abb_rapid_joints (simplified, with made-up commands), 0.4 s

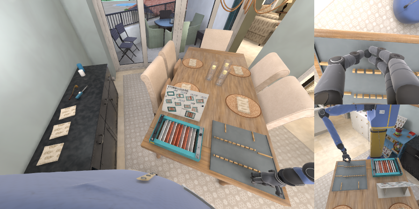R joints 75 79 -123 107 -44 -16 23, 449 -611 49, 1 0 -100, 1 100 0, 10, tips 0 -17 177, 15 15 178, -15 16 178. Torso joints 927. Base. Camera 128 16 974, 61 24 -76, 35 -94 -1
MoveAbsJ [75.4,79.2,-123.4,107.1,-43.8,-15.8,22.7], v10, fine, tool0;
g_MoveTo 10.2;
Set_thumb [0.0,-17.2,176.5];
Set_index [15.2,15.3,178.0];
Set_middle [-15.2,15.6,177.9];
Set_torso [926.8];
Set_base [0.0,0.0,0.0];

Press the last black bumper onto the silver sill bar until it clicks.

MoveAbsJ [78.9,80.2,-119.2,114.7,-52.9,-17.9,29.6], v200, fine, tool0;
g_MoveTo 0.0;
Set_thumb [0.0,-11.4,174.4];
Set_index [15.2,11.0,176.8];
Set_middle [-15.2,10.6,176.0];
